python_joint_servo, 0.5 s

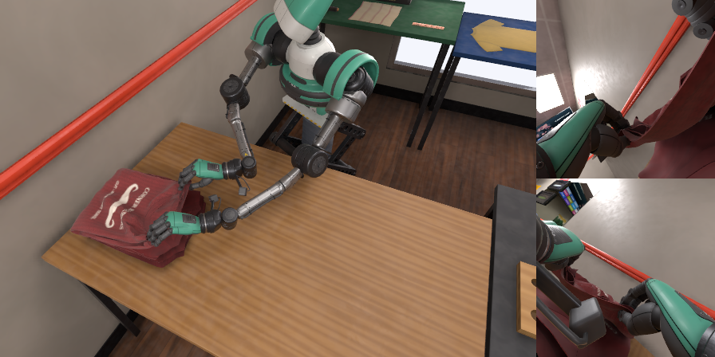R joints 78 -14 -94 52 -15 -97 103, 658 69 916, 70 -37 -61, 52 -31 79, 0, tips 19 45 122, 24 59 126, 5 55 125, -12 50 122, -27 52 110. L joints 58 11 -13 42 124 -23 -114, 818 179 913, 82 -27 -51, -44 29 -85, 0, tips 12 -44 123, 21 -58 126, 3 -56 126, -12 -50 121, -28 -52 109. Torso joints 214. Base. Camera 871 821 1746, -40 -54 -74, -79 62 -3
right.servo_j([1.361, -0.236, -1.641, 0.906, -0.267, -1.687, 1.797])
right.gripper.move(0.000)
right.move_thumb(0.019, 0.045, 0.122)
right.move_index(0.024, 0.059, 0.126)
right.move_middle(0.005, 0.055, 0.125)
right.move_ring(-0.012, 0.050, 0.122)
right.move_little(-0.027, 0.052, 0.110)
left.servo_j([1.006, 0.187, -0.225, 0.732, 2.171, -0.408, -1.983])
left.gripper.move(0.000)
left.move_thumb(0.012, -0.044, 0.123)
left.move_index(0.021, -0.058, 0.126)
left.move_middle(0.003, -0.056, 0.126)
left.move_ring(-0.012, -0.050, 0.121)
left.move_little(-0.028, -0.052, 0.109)
torso.move(0.214)
base.move(0.000, 0.000, 0.000)

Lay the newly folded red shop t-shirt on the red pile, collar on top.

right.servo_j([1.356, -0.250, -1.642, 0.888, -0.270, -1.684, 1.800])
right.move_thumb(0.020, 0.073, 0.106)
right.move_index(0.019, 0.036, 0.116)
right.move_middle(0.005, 0.045, 0.120)
left.servo_j([1.003, 0.184, -0.210, 0.726, 2.177, -0.419, -1.995])
left.move_thumb(0.017, -0.057, 0.117)
left.move_index(0.020, -0.046, 0.122)
left.move_middle(0.004, -0.051, 0.123)
